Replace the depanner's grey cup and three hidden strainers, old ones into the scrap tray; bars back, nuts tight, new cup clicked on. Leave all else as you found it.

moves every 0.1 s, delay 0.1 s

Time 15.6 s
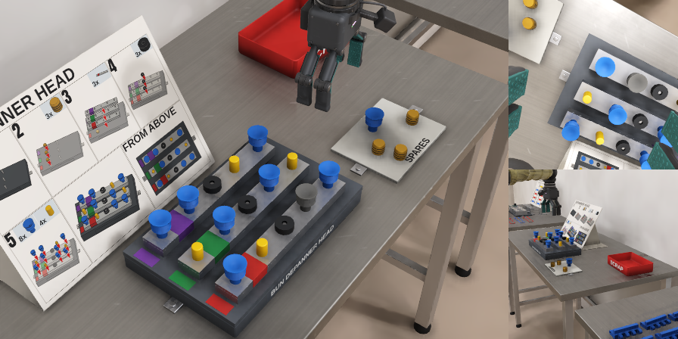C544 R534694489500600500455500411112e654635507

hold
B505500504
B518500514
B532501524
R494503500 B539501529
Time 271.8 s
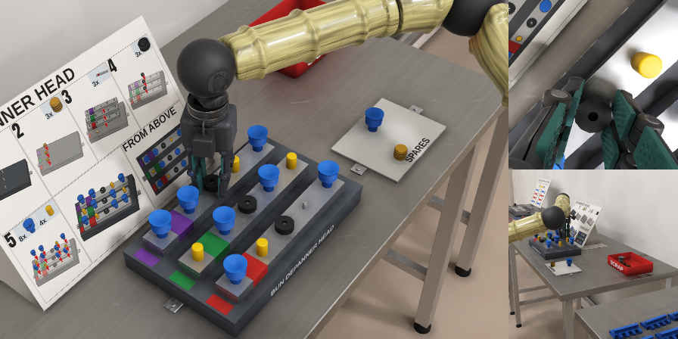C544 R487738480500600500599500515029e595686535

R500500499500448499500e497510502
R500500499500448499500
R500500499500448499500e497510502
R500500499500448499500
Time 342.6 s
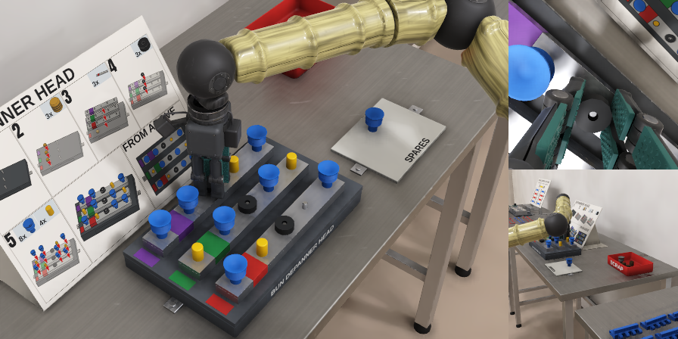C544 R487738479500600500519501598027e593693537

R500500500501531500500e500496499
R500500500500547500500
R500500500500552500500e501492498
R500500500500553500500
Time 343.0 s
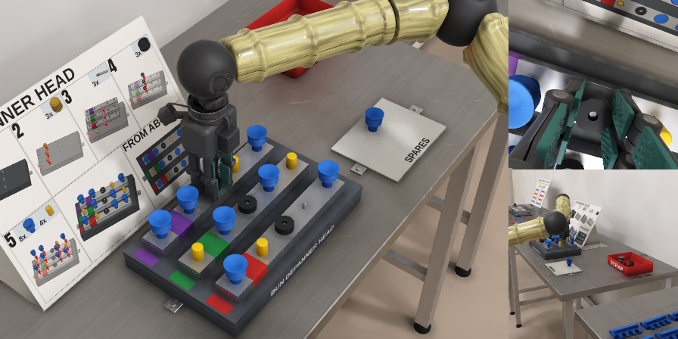C544 R487738479500600500578500563027e594691536

R500500500500553500500e501493498
R500500500500553500500
R500500500500553500500e501491497
R500499500500553500500
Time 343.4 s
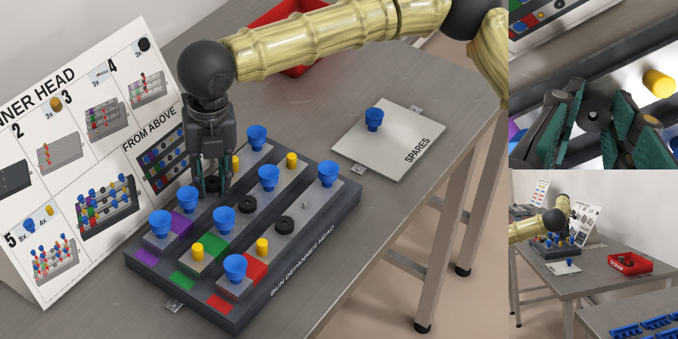C544 R487738479500600500600500498027e595687535

R500499500500553500500e501490497
R500499500500553500500
R500499500500553500500e501491497
R500499500500553500500
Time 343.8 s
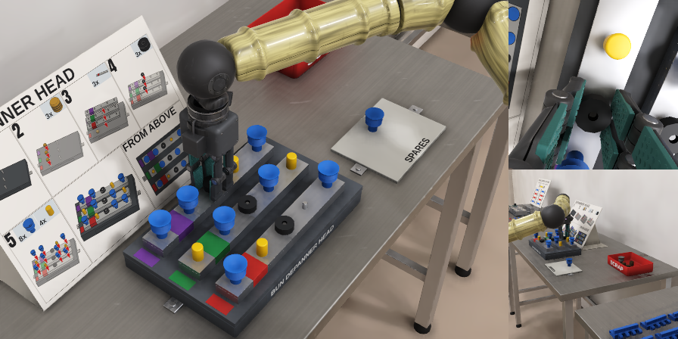C544 R487738479500600500561500421027e595682534

R500499500500553500500e501489496
R500499500500553500500
R500499500500553500500e501488495
R500499500500553500500
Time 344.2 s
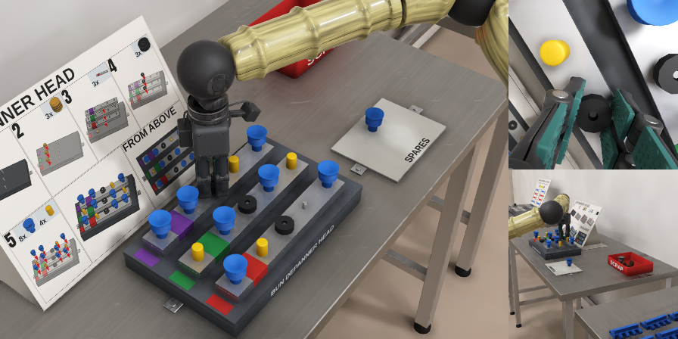C544 R487739479500600500487500401027e596677532

R500499500500552500500e501488495
R500499500500552500500
R500499500500553500500e502487494
R500499500500553500500
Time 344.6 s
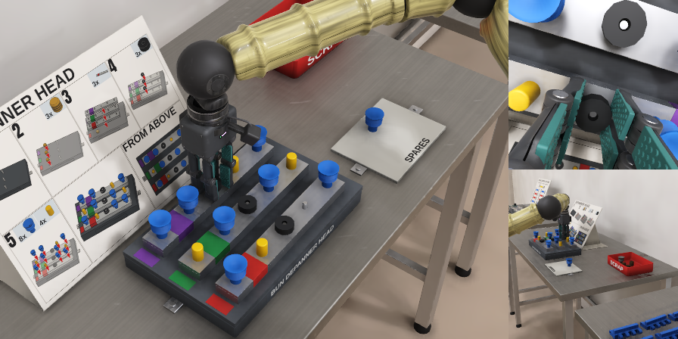C544 R487739479500600500427500432027e597671529

R500499500500553500500e502486493
R500499500500553500500e501487493
R500499500501553500500e501485492
R500499500501553500500
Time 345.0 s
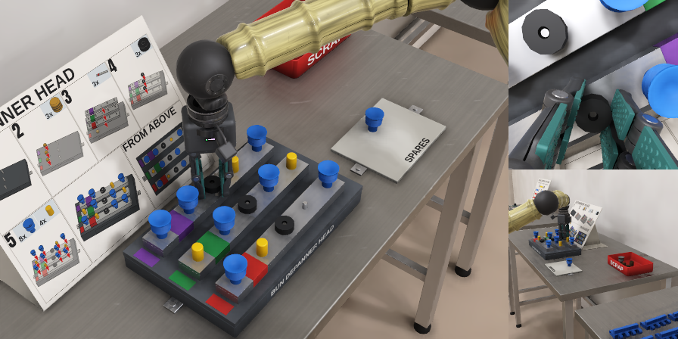C544 R487739480500600500400500505027e598665526

R500499500500553500500e501483490
R500499500501549500500
R500499500501531500500e500490493
hold
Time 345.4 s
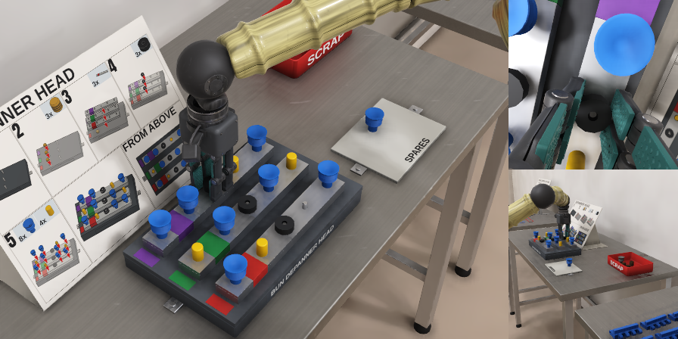C544 R487739480500600500425500566027e598659523

hold
R500499500500500500500
hold
R500499500500500500510
hold
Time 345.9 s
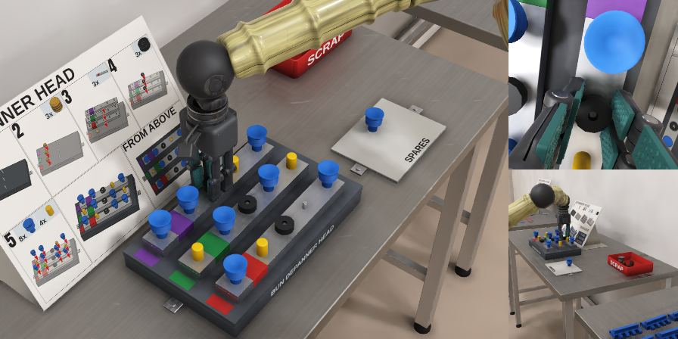C544 R487739480500600500425500566027e598659523

hold
hold
R500500499500496500500
R500500499500478500500
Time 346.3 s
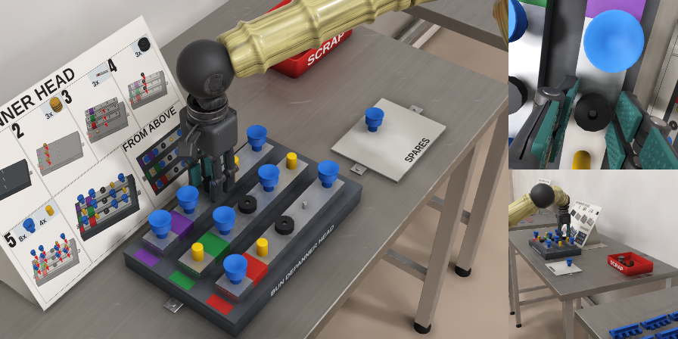C544 R487738480500600500423500564037e598659523

R500500500500458500500e499513508
R500500500500448500500e498518511
R500500500500446500500e498518510
R500500499500447500500e498517509
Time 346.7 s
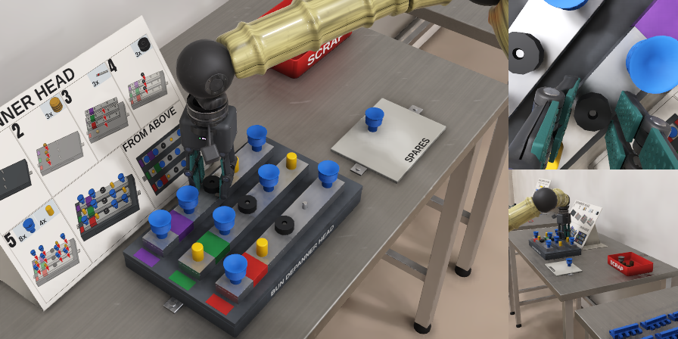C544 R487738480500600500401500489037e598666527

R500500499500447500500
R500500500500446500500e498515507
R500500500500446500500
R500500500500447500500e498515507
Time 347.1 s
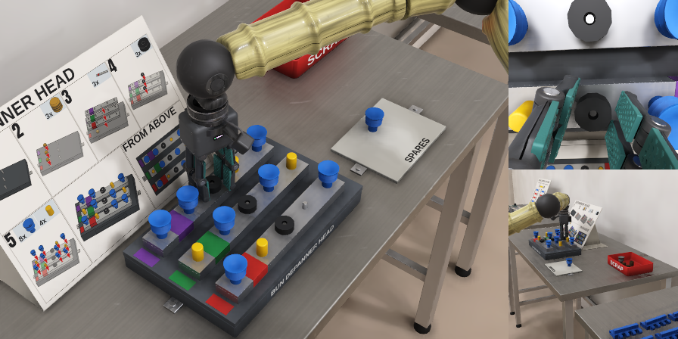C544 R487738480500600500439500421037e597672530

R501500499500447500500
R500500499500446500500e498514506
R500500499501447500500
R500500500501449500500e497513504
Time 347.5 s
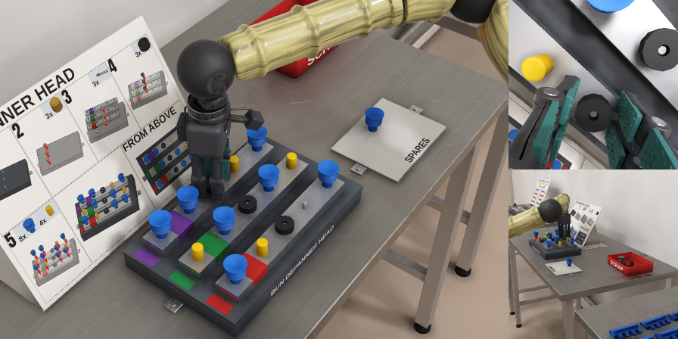C544 R487739480500600500514500401037e596678532

R500500500500449499500
R500500500500448499500e498512504
R500500499500449500500
R500500500500449500500e498512504
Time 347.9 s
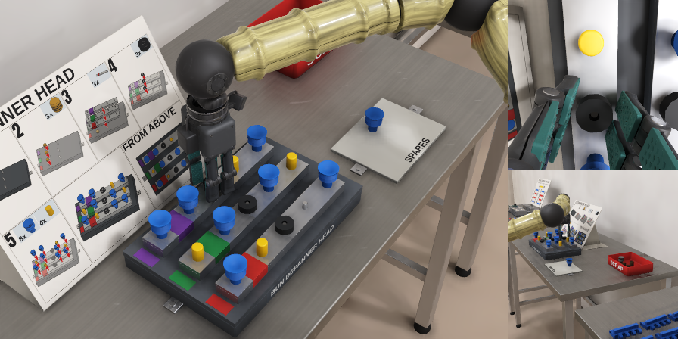C544 R487739480500600500573500431037e595682534

R500499499500449500500
R500501500500449500500e498511503
R500500499500449500500
R500500499500448500500e498511503
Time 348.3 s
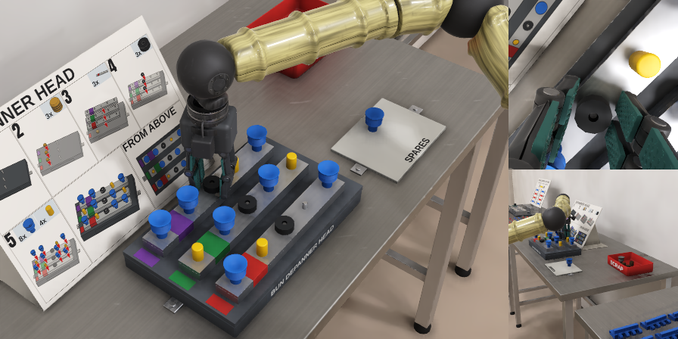C544 R487739480500600500600500501037e595687535

R500499499500448500500
R500500500500449499500e497510502
R500500500500449499500
R500500500500449500500e498509502
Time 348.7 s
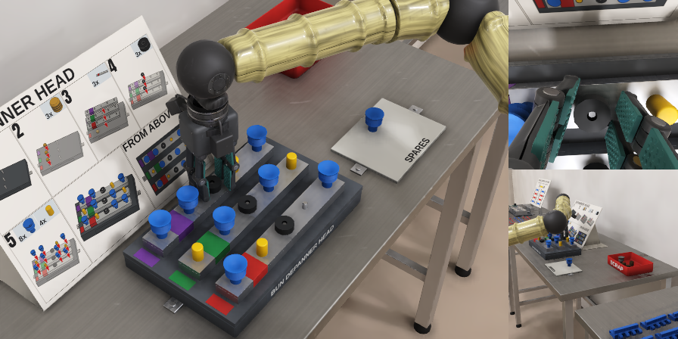C544 R487738480500600500564500577037e593691536

R501500499500449500500
R501500499500449500500e498510502
R500499500500449500500
R499500500500449500500e497509501
